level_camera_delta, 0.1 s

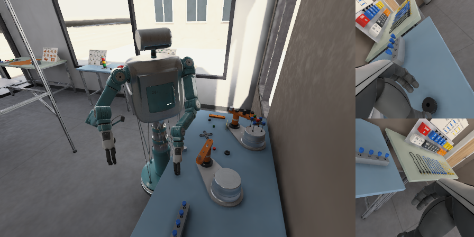R -331 599 622, 0 100 0, 26 0 -97, 59, tips 15 10 124, 21 84 125, 4 84 126. L -27 799 723, 0 100 0, -3 0 100, 51, tips 15 -14 125, 21 -80 125, 4 -80 125. Base. Camera 852, -1 53 85, 100 3 0

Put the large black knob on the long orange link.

R500500500500500500501t500499500i500500500m500500500 L500502502500500500499t500500500i500501500m500500500 B500500500
